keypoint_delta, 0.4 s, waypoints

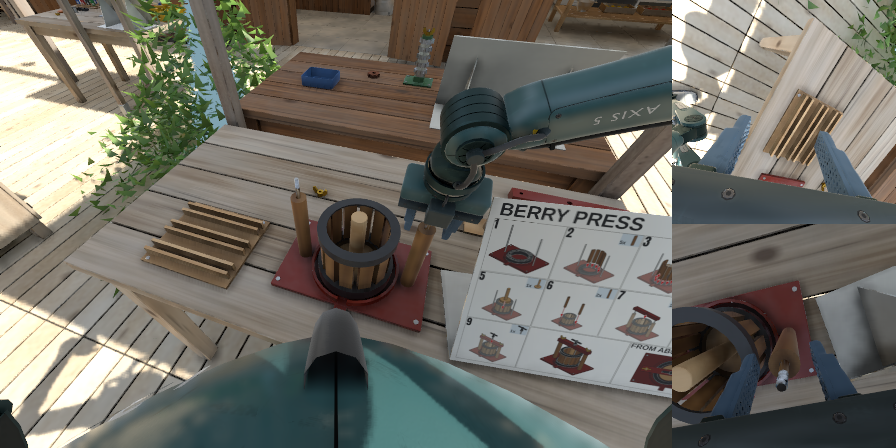R 154 354 306, 6 98 20, 95 1 -32, 52. L -470 251 220, 0 95 31, 3 -31 95, 66. Base. Head 0 49. Camera 542, 0 75 66, 100 0 0

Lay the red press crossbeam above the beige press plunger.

R521420496499499502497502496 L448553486500529455500494447 B500500500
